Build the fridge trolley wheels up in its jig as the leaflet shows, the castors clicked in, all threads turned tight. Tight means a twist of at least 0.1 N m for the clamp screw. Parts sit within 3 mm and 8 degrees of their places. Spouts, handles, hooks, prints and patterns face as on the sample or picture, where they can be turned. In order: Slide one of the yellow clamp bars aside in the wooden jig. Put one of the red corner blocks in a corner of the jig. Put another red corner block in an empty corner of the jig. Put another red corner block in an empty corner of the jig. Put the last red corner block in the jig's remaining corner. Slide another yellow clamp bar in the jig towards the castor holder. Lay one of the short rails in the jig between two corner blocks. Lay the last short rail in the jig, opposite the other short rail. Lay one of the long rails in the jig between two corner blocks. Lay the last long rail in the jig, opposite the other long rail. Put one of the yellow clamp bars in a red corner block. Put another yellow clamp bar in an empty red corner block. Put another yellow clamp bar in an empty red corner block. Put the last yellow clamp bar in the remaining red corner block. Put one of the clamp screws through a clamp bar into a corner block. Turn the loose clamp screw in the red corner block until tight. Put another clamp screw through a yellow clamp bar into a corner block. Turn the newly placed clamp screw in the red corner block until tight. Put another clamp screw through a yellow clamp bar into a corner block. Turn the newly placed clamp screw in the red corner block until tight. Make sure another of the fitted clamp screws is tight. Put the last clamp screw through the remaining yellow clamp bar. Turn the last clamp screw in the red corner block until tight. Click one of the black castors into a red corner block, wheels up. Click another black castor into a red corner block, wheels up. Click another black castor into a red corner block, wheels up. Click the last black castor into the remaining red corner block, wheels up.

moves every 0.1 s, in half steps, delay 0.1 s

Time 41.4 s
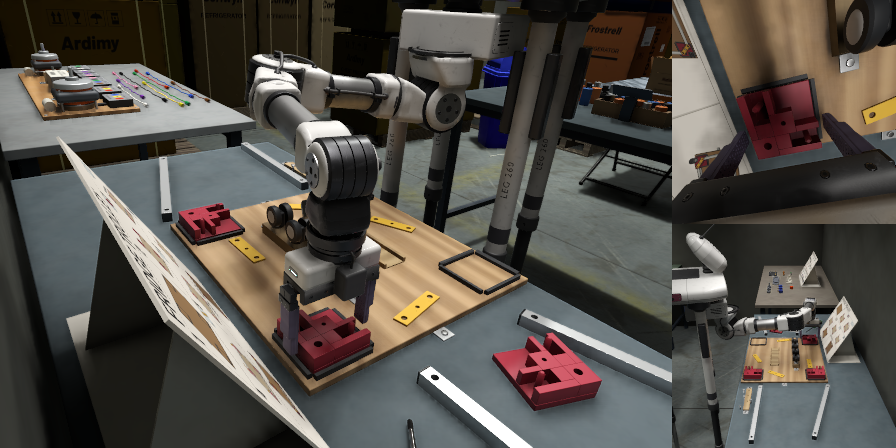C527 R500597364496600504581501558108e475534449

R549466492498508500500
R581474487498512498500
R605482482498514498500
R616490479500516498500
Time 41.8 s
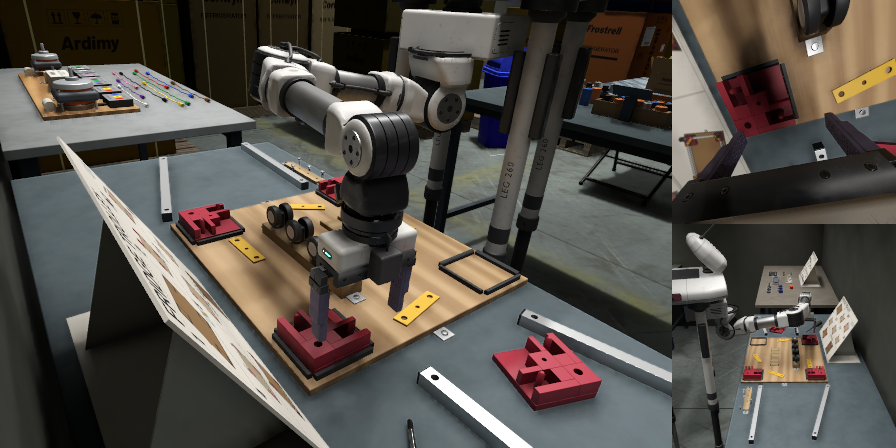C527 R515592362497600502586501551108e479531443

R618492479500516498500
R618494479498516498500
R616496479498518498500
R617498481498518498500
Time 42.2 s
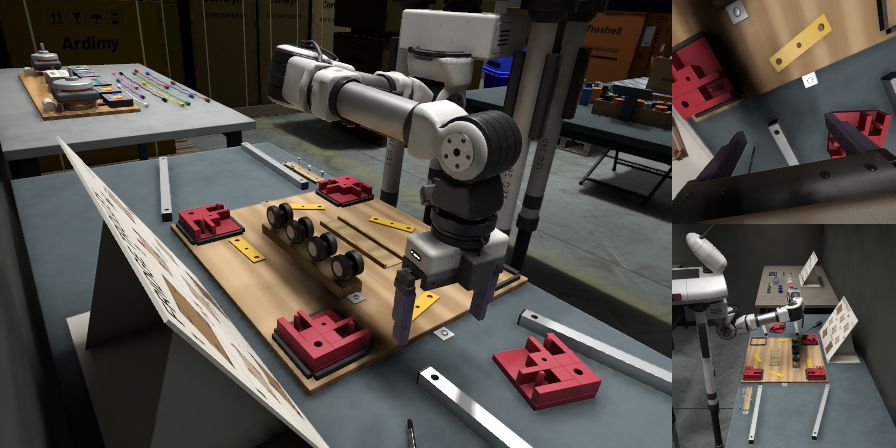C527 R541590357499600501592501540108e489529430

R617500481498516498500
R612502480498516498500
R601506483498514498500
R573512487498510500500
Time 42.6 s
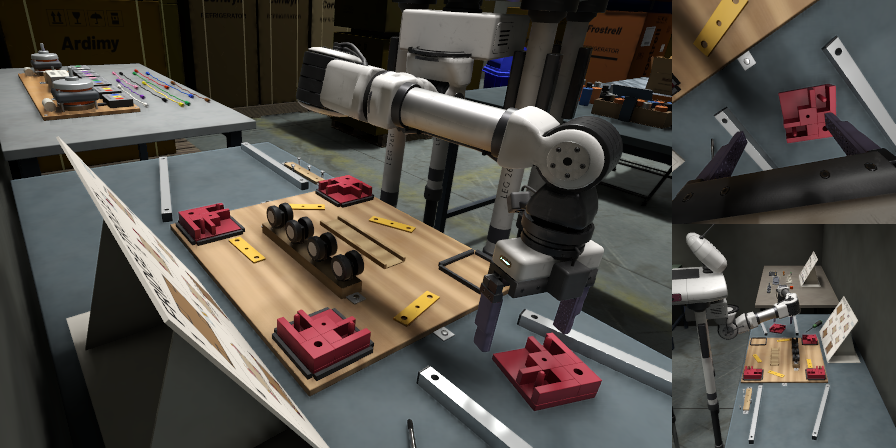C527 R565591354499600500596501529108e502529419

R543514491498506500500
R518510496
hold
hold
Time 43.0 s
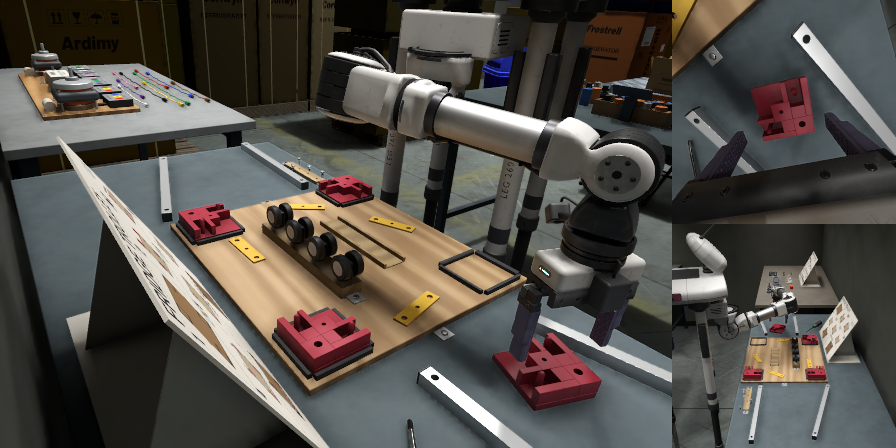C527 R570593353499600499596501526108e506530416

R500500500
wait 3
R500514502
R501530504
R500540502
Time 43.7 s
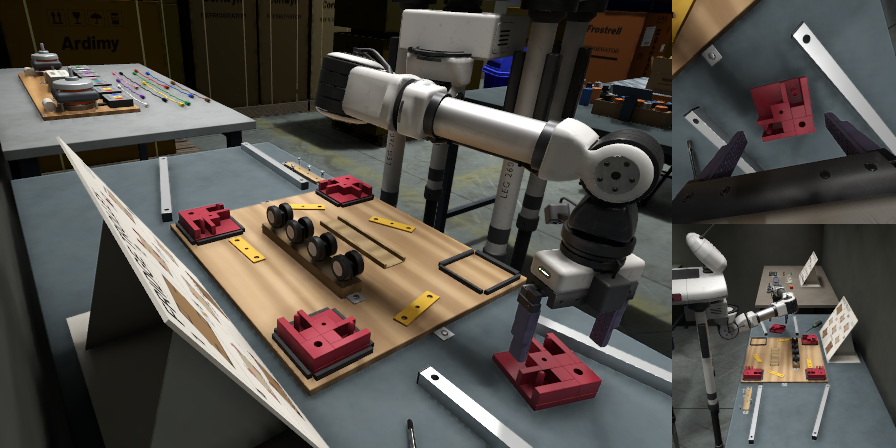C527 R571595353499600499596501527108e505531416

R500540500
R500536502
R500530500
R500516500
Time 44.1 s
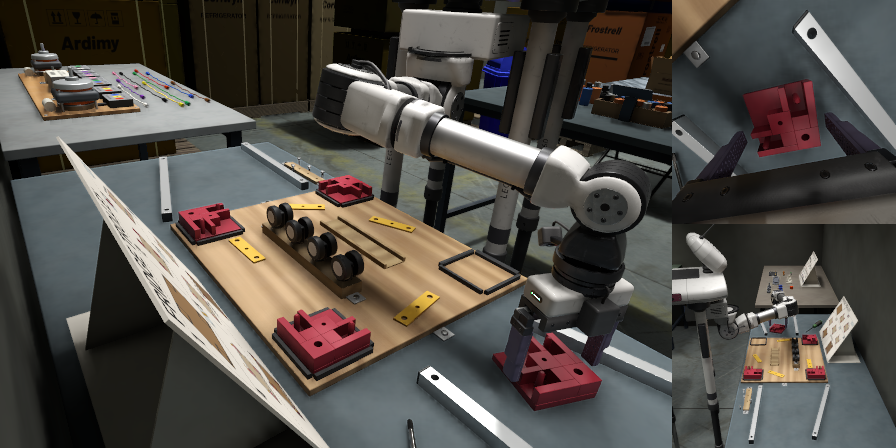C527 R571603353499600499596501527108e505535415

hold
hold
R500500500500500500460
R500500500500500500460
R500500500500500500460
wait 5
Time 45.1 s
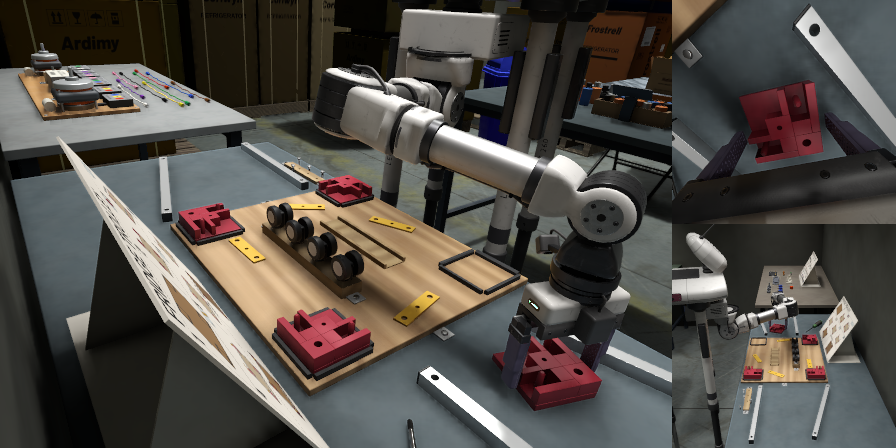C527 R571604353499600499596501527108e505535415

R500500500500500500460
R500500500500500500460
R500500500500500500490
R500500500500500500490
R500500500500500500490
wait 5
R500484500
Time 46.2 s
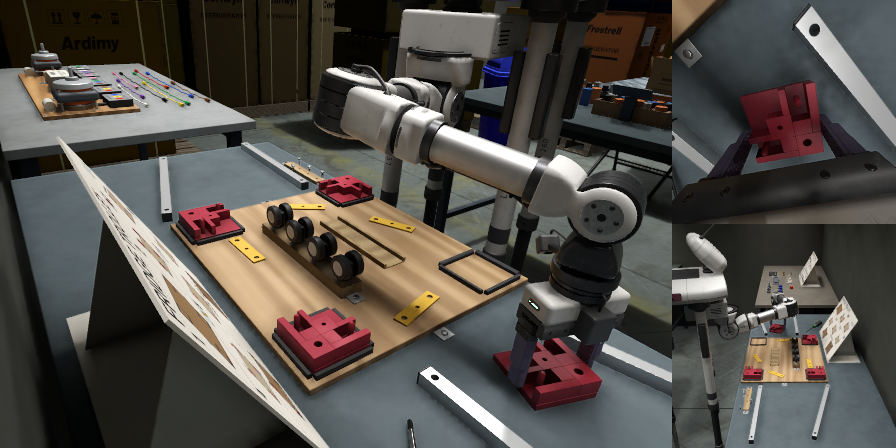C527 R571604353499600499596501527089e505535415

R499466504
R494442528500496500500
R489430553500490500500
R483442583502486500500e451468547
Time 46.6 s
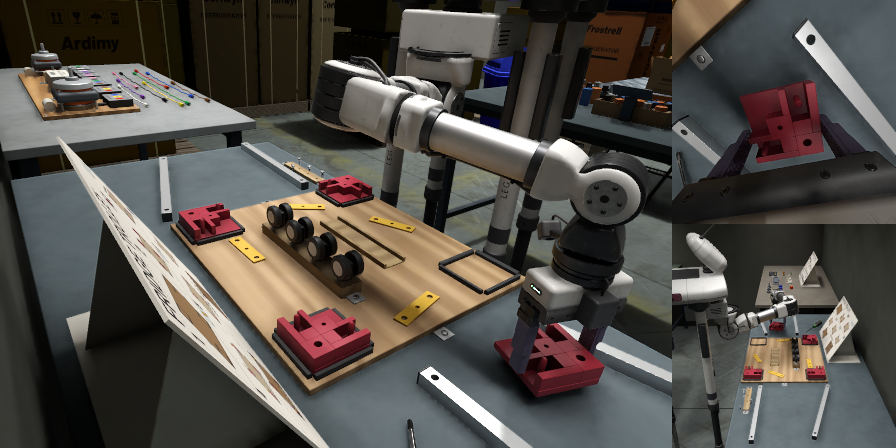C527 R570595357499600499596501529089e501529419

R479462605502482500500e441478558
R478482615502480500500e438488562
R476496620502480500500
R476504620502480500500
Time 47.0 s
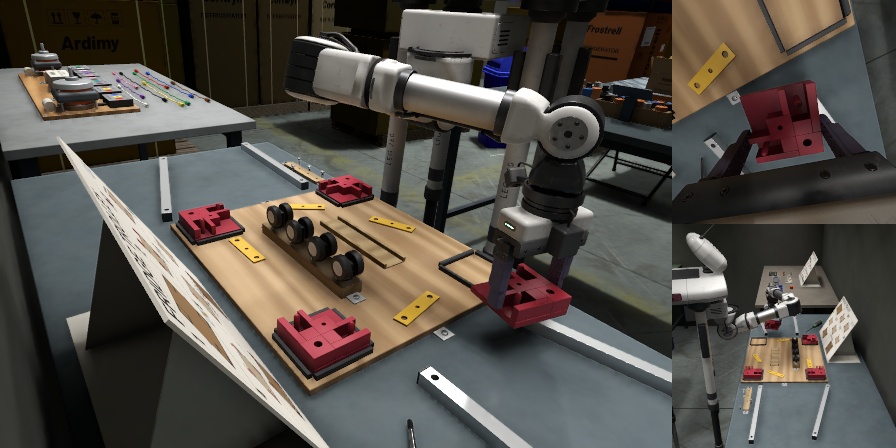C527 R565588379499600498591501541089e488525432

R476508618502480500500
R477512613502480500500
R481516602502482500500
R487520574502486500500
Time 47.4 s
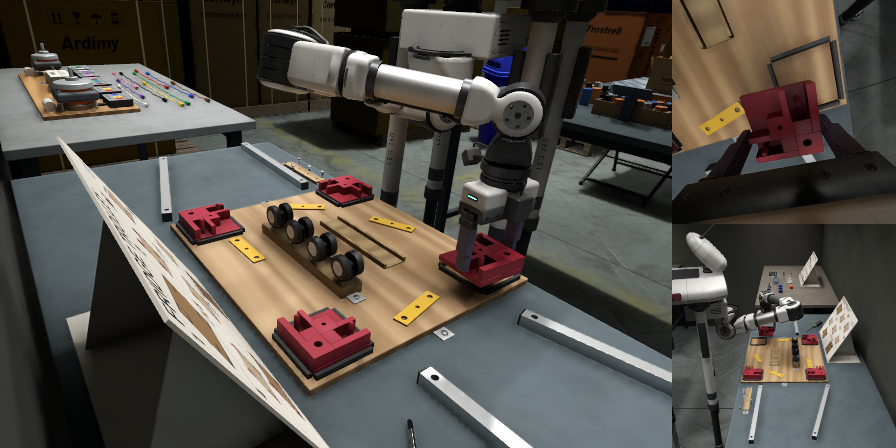C527 R560590403499600498584501554089e478525446

R493518542
R496512519500496500500
hold
hold
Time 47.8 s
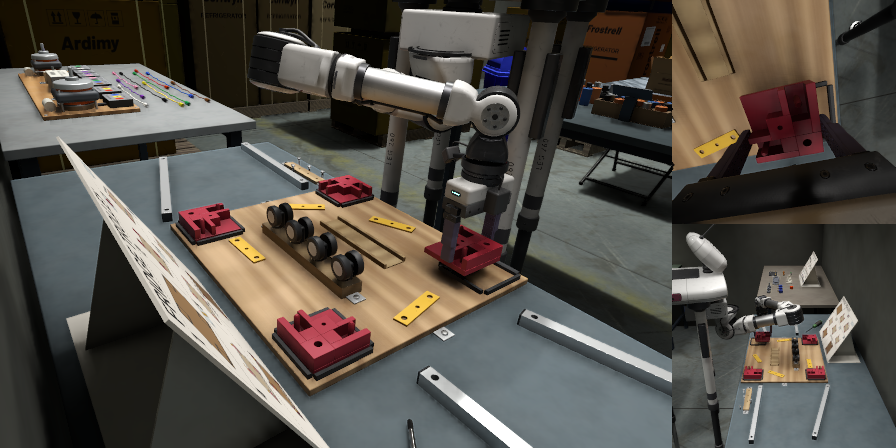C527 R558594411499600499581501558089e476527449

hold
hold
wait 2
R518502500
R537504500
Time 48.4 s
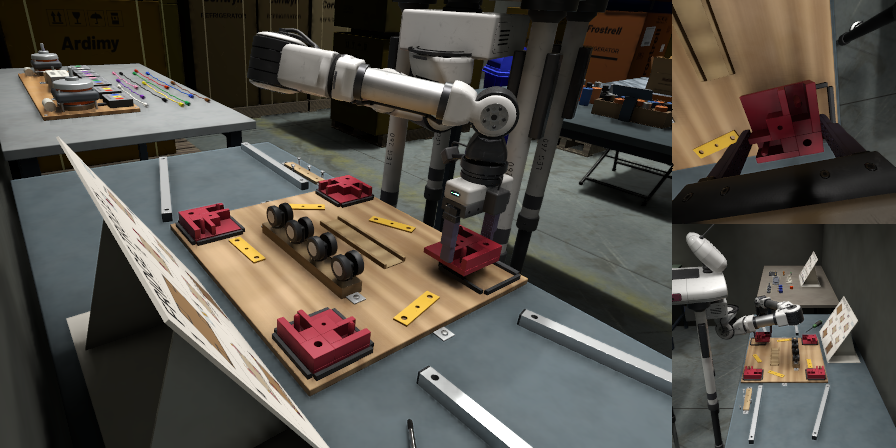C527 R559594411500600499581501558089e477526448

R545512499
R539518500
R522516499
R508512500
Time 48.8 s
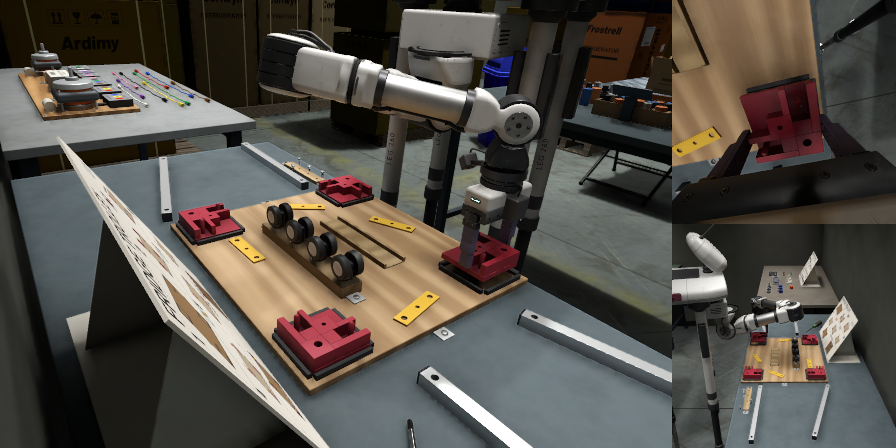C527 R567597411499600499581501558089e482527440

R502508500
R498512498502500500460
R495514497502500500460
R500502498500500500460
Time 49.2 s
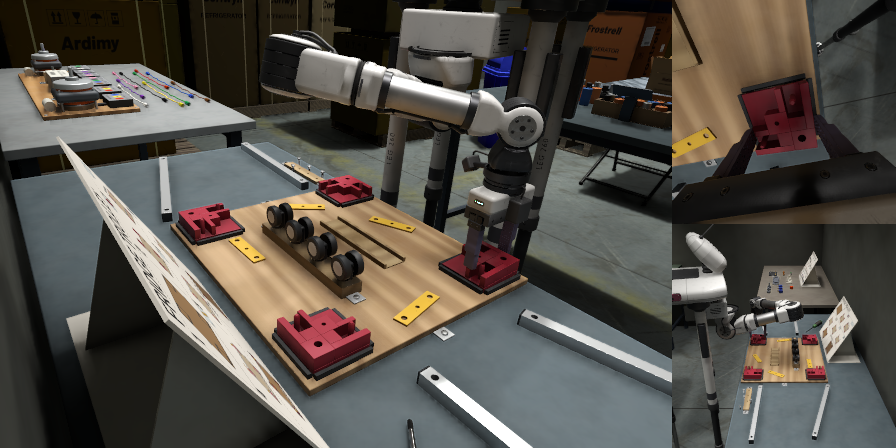C527 R568597411499600499581502558080e483527439

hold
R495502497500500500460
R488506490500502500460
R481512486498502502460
